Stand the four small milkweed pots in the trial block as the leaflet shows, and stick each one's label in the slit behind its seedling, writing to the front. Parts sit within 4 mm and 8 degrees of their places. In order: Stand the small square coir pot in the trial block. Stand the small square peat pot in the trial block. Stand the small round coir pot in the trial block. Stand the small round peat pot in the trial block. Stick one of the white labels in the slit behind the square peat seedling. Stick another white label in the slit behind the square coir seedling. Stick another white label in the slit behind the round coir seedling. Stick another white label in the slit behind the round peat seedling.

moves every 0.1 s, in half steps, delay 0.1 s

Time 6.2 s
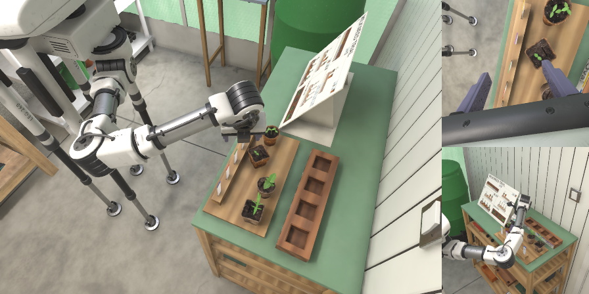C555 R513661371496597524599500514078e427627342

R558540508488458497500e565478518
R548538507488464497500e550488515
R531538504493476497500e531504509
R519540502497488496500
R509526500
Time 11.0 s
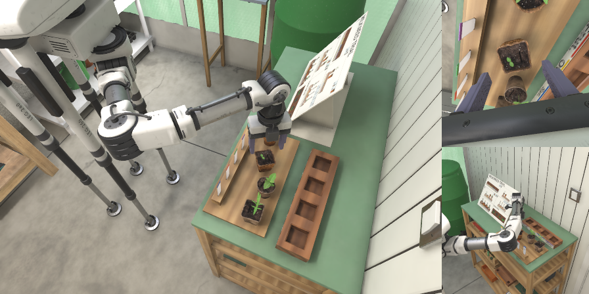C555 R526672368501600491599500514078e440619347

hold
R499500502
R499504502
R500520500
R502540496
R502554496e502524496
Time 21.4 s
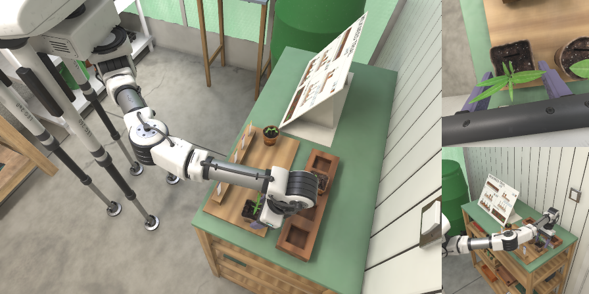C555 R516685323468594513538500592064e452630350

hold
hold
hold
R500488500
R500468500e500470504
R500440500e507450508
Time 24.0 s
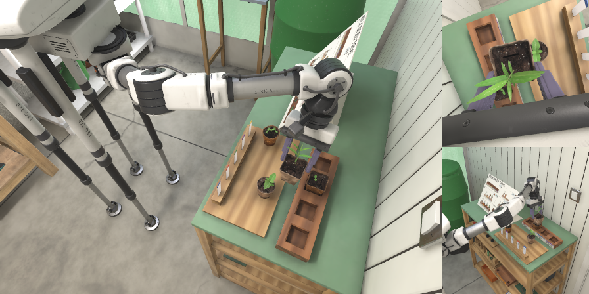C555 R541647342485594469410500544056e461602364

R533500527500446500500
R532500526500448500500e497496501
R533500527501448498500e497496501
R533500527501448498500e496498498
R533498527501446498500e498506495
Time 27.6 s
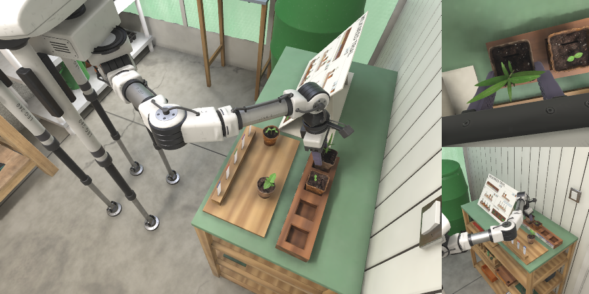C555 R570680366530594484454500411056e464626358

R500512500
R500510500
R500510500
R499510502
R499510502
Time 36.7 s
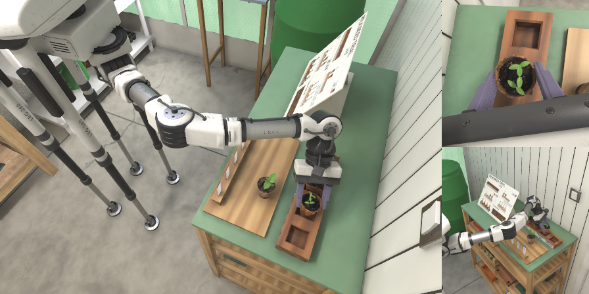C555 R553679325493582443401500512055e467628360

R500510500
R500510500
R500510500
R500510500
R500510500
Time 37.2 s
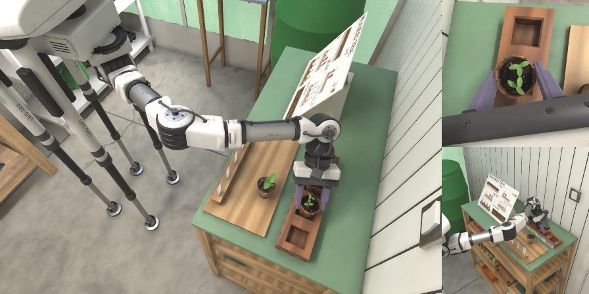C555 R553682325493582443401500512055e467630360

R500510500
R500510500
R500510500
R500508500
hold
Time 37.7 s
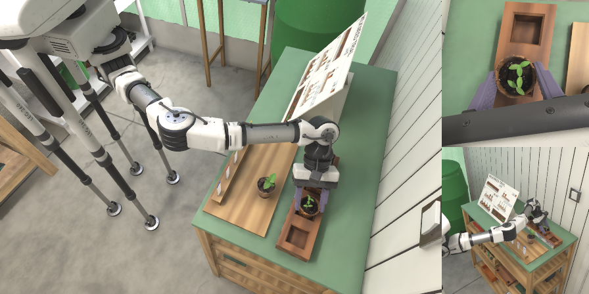C555 R553684325493582443401500512055e467631360

hold
R498500499500500500513
hold
hold
hold
hold
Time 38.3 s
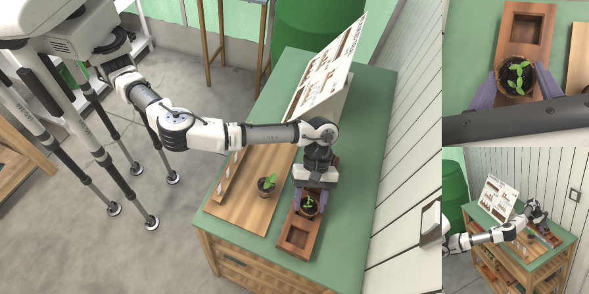C555 R553684324493582443401500512068e467631360

hold
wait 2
R501472512e501478503
R500444522
R491426533507504499500
R476430535517508497500
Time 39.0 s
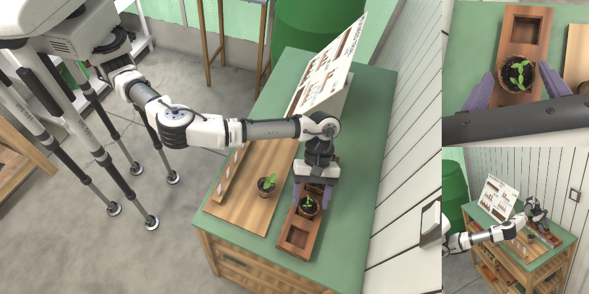C555 R553677328493582443401500512068e467626360

R456446536531516495500
R438466537542522491500e450488465
R429482532547524490500e432502456
R430488530547524490500e428514456
R435492529544522488500e426506460
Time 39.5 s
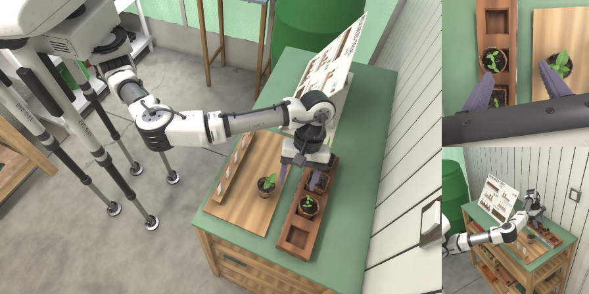C555 R539667337493596473404501529068e452624351

R443494526540522486500e422504464
R450500520535518488500e430512471
R458506518529516490500
R472520513521510493500
R483526507513506495500
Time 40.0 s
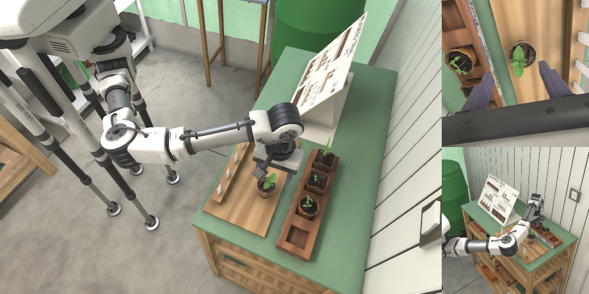C555 R526667343502600503410501544068e436628344

R492522503
R497508501503502499500
hold
hold
R502522501500500500510
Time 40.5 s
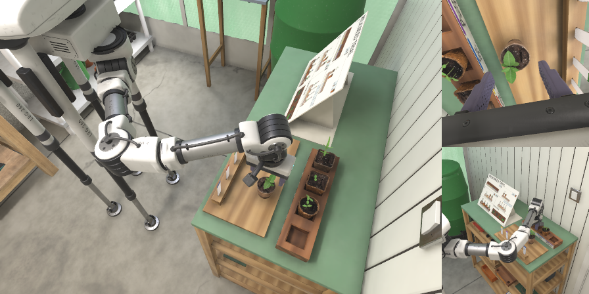C555 R525670343504600507411500546068e434630343

R501546503
R501562503500498500500
R501562503e495530497
R501552503e498524499
R501538503e494516499
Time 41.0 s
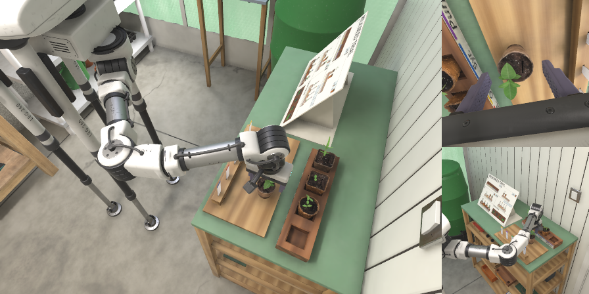C555 R525683344504600508411500545078e434637343

R501522503
hold
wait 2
R500500500500500500470
hold
hold
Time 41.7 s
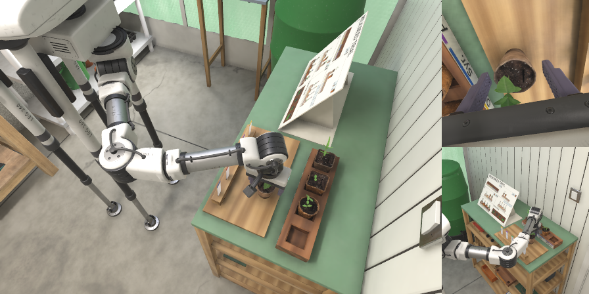C555 R525687344504600507411500545078e433639343

hold
hold
hold
hold
hold
R501488498500502500492
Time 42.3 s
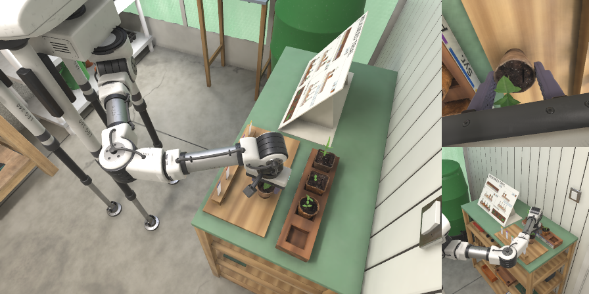C555 R525687344504600507411500545056e433639343

R501466498500504500500
R503450493500514500500
R507446486500532500500
R511458481502546501500e507470503
R513474477500552500500
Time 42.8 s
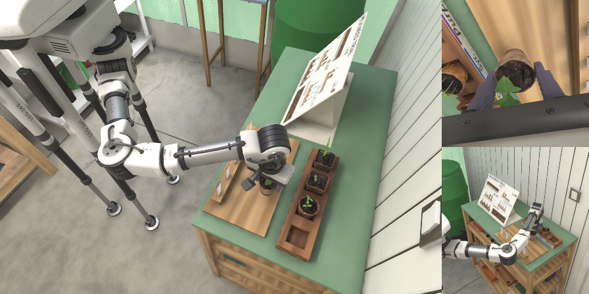C555 R526676342506600507422500563056e435633343

R511486477500554500500
R514494476500554500500
R514496476500556500500
R514498476500556500500e510492503
R513498477500554500500e512486503
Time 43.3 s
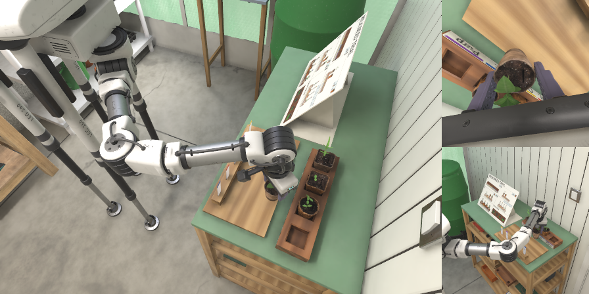C555 R530674335508600503462500592056e437631344

R511498477500554500500
R511500477500556500500
R514498476500556500500
R514498476499554502500
R512498475499554502500e519492507
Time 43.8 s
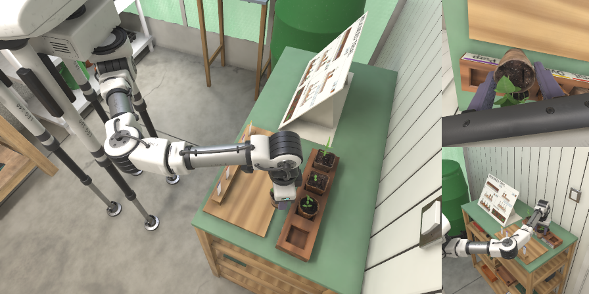C555 R533673329509600499511500599056e441630345

R511498477500556500500e513490506
R511498477500556500500e519490507
R512498475500554500500e518494509
R512498475500554500500e520492510
R511500477500556500500
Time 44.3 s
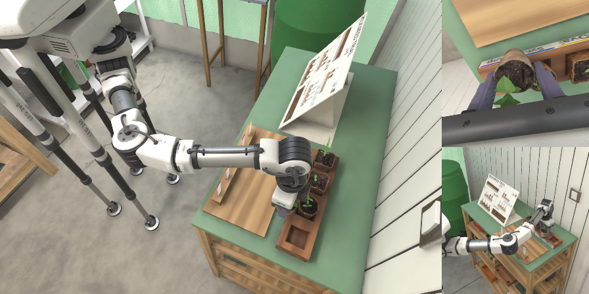C555 R536673322507600495562500579056e446628347

R511498477500556500500
R513498477500554500500
R511498477500554500500
R511500477499556502500
R511500477499556502500
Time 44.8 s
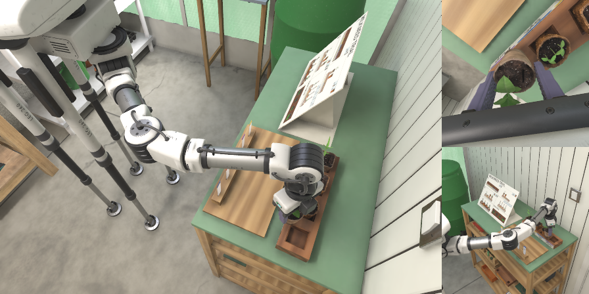C555 R539673316504600492590500543056e453627351

R513498477500554500500e537492520
R511498477500554500500e538488523
R511498477500554500500
R510500478499552502500
R510502480497548501500
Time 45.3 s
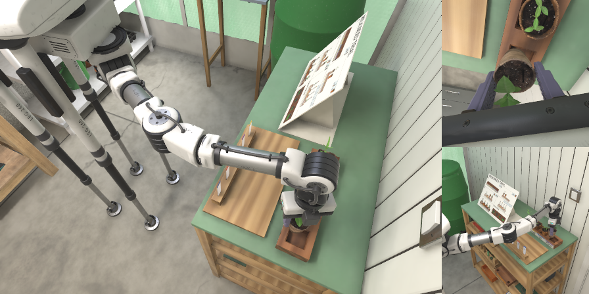C555 R542672310500600492600500495056e464626358

R509506482497542501500
R507514486500532500500
R506526492500520500500
R503526495500510500500
R499514497
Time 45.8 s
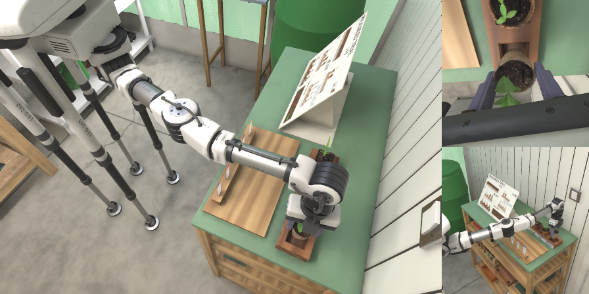C555 R543676307497600492595500470056e472628364

R500504500
hold
hold
R498502499
R498504499
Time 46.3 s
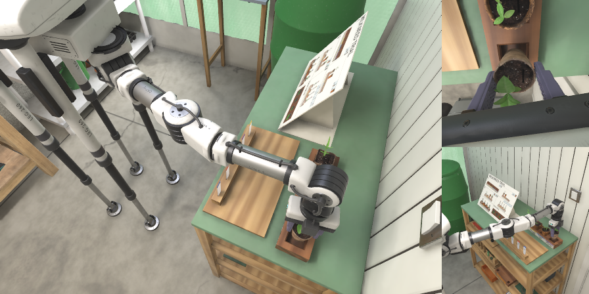C555 R543677307497600492595500470056e471629364

R497508501
R497510501
R498510499
R500508500
R500508500
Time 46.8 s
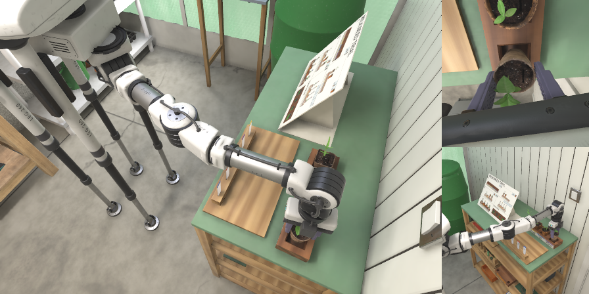C555 R543679307497600492595500470056e470630362

R500510500
R500510500
R500510500
R500510500
R500510500
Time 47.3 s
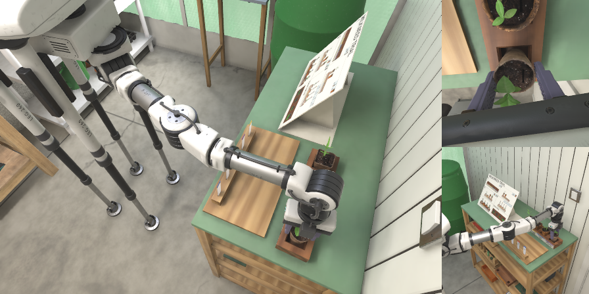C555 R543682307497600492595500470056e470631362

R500510500
R500510500
R500510500
R500508500
R500506500
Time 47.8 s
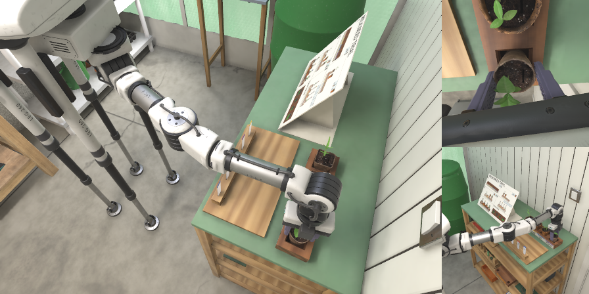C555 R543685307497600492595500470056e469633362

hold
hold
R500502500500502500512
hold
R500500500500500500500
hold
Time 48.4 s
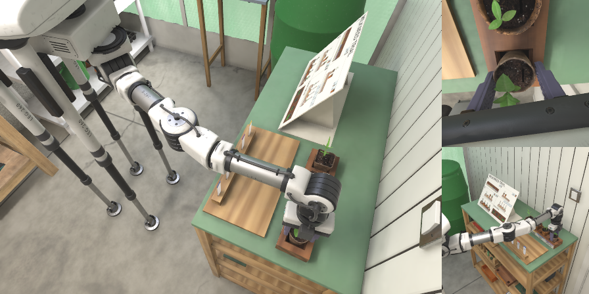C555 R543685307497600492595500470068e469633362

hold
R499500502
hold
hold
hold
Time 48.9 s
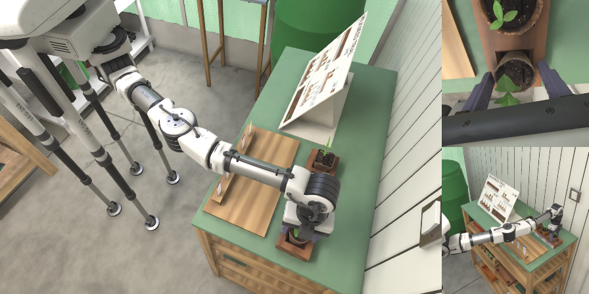C555 R543685307497600492595500470068e469633361

R500470500
R498440504500498500500
R490418515500490500500e474456485
R476420526500480500500e440456462
R460436541500466500500e413466445
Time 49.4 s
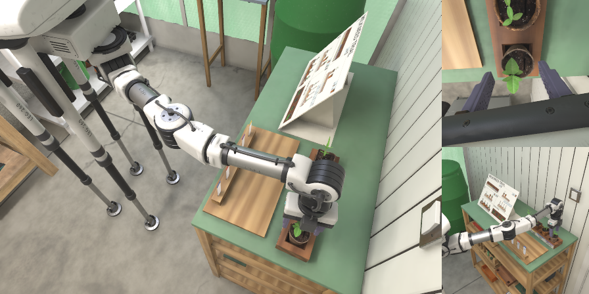C555 R541671310498600491597500477068e463625358

R446456552500454500500e397478441
R437472561500448500500
R434478564502446501500
R436484564503446499500
R436488564503444499500e413500473
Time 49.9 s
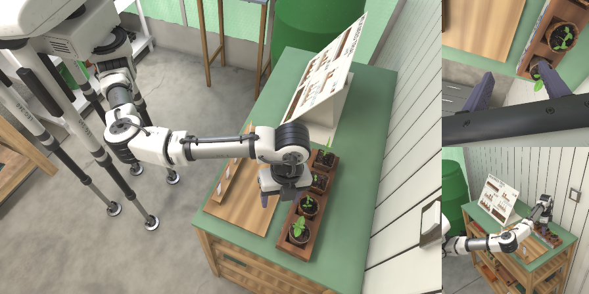C555 R524663327503600491597500526068e438622345

R436490564502444501500e423496480
R436488564502444501500e429496486
R436488564500444500500
R434488564500444500500
R436490563502448501500
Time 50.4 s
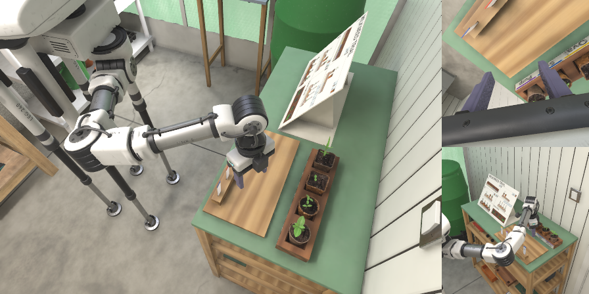C555 R509660342506600492576500566068e418622341

R441490558502450501500e448504497
R450494549502456501500e451492501
R457500544502462501500e458480504
R471514533502474501500e468490502
R481526520500484500500e478502500
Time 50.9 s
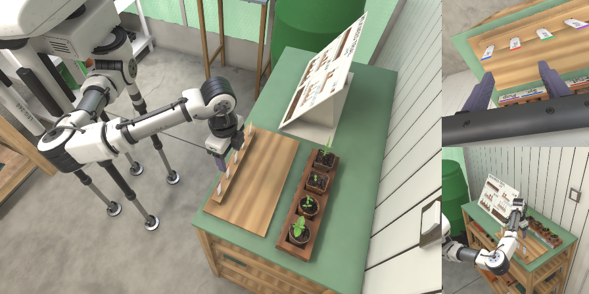C555 R497660354508600495548500588068e406621341

R491524509502492501500e487510498
Re496510498
R499502502
hold
R500502500500500500464
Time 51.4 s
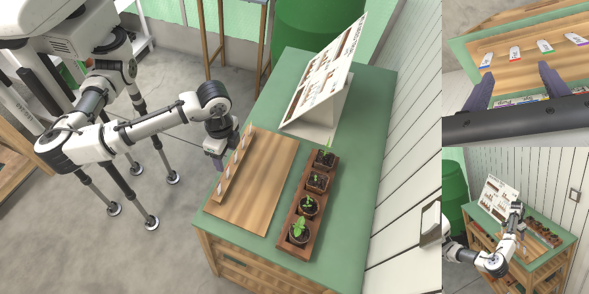C555 R496663356508600496545500590068e405622341

R504518497
R506540496
R508556497500498500500
R505562498e497528496
R504554497e501520498
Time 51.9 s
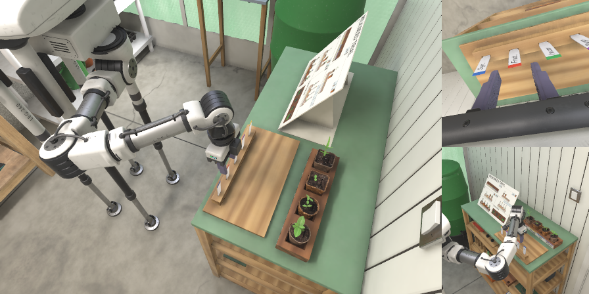C555 R497674355507600497544500590033e405628340

R503542499
R502524501
hold
hold
hold
R500500500500500500486
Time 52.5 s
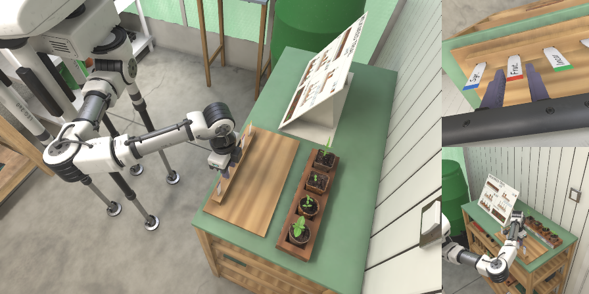C555 R498679355508600496544500590032e405631340

hold
hold
hold
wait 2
R500490500
R500464500
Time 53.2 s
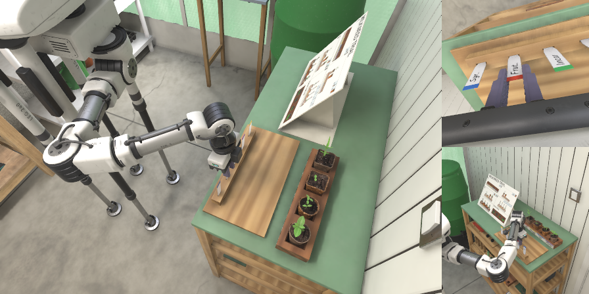C555 R498679355508600496544500590021e405630340

R501436498
R499414497e506456505
R498402499e507446508
R498392499e508440511
R507386499e519442511
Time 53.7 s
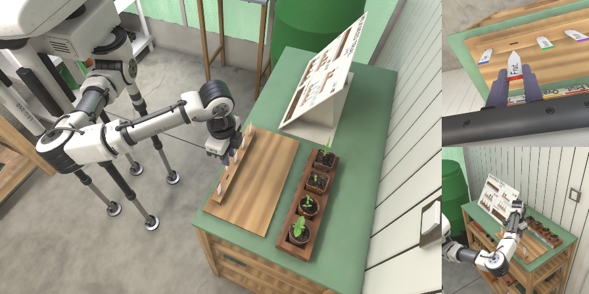C555 R498656355508600496544500590021e407619342

R523388502e533440514
R548408506
R580442510
R605474513
R617494514e612484525
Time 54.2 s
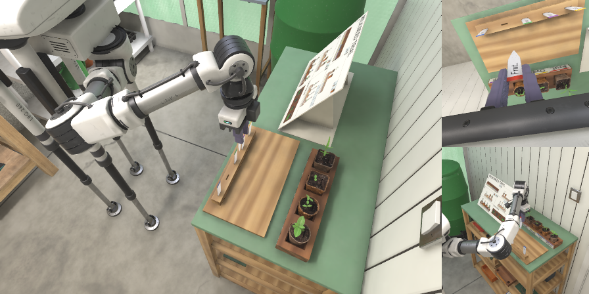C555 R513636356507600497544499590021e425608346

R620500514e610486533
R620502514498502499500e611492541
R620504514e612500548
R620504514e614502557
R622504514e615504571
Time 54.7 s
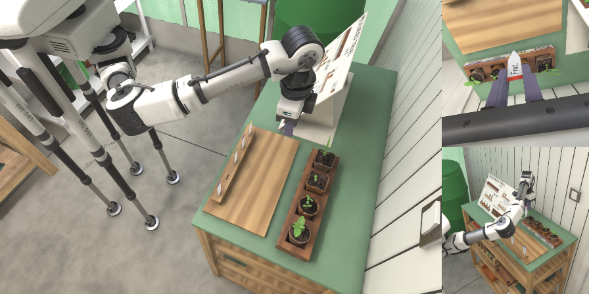C555 R544636360507600497544500590021e454606357

R623504513e617504588
R612510512e611506596
R587518509
R564524506
R555526502498502499500
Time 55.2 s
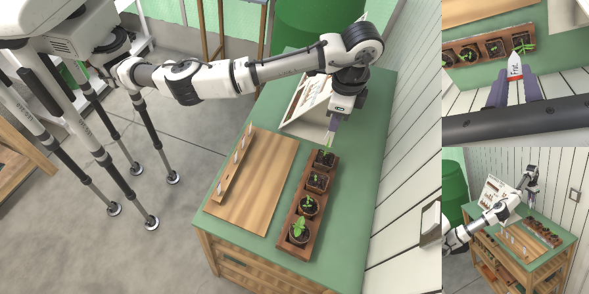C555 R568638363508600497544500590021e480608380

R547540503
R536570504
R520590501
R508590497
R501574498
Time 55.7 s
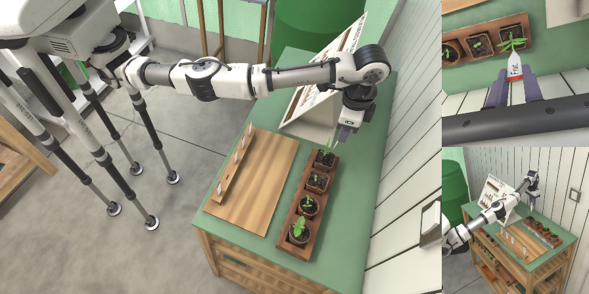C555 R576655363508600496545501589021e486617384

R499556502e490522471
R501536503
R500518500
hold
hold
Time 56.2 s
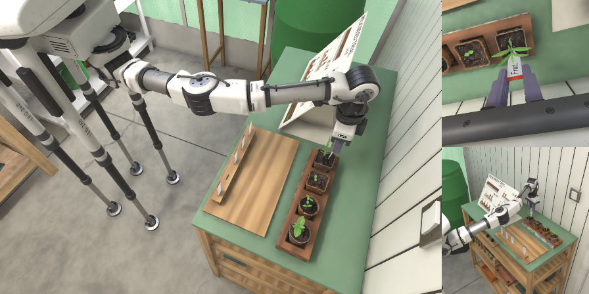C555 R576663363508600496545500589021e484621380

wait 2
R503500499
R503502499
R500506500
R500506500
R500506500
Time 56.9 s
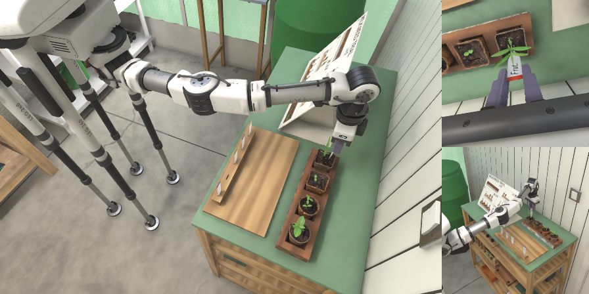C555 R576664363508600496545500589021e484621380

R500506500
R500508500
R500500500
hold
hold
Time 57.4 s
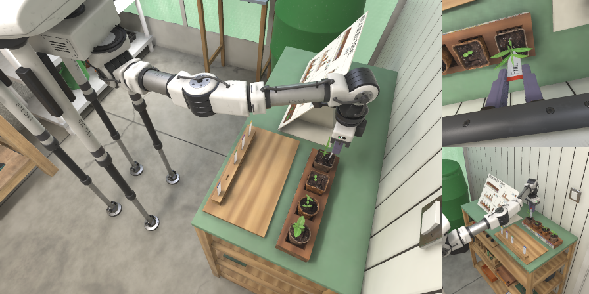C555 R577665363508600496545500589021e484622380

hold
hold
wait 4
R503500499
hold
hold
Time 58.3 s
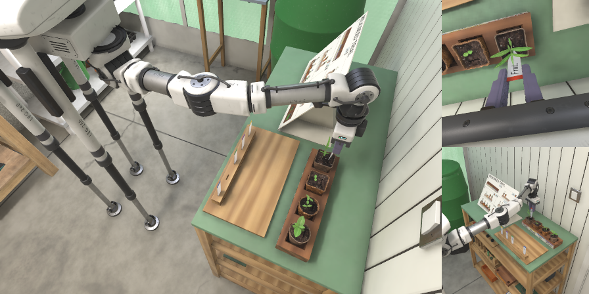C555 R577665363508600496545500589021e485622381

hold
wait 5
R497500501
hold
hold
R500502500
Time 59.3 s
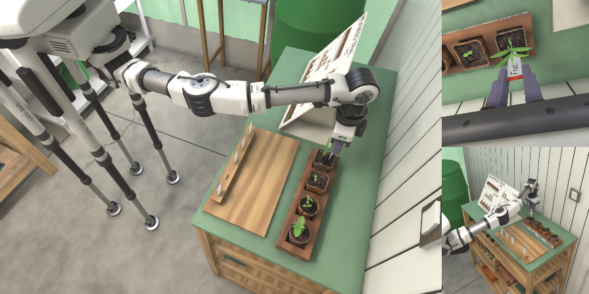C555 R576665363508600496545500589021e484622380

hold
hold
hold
R500502500
R500508500501500498500
R498514499
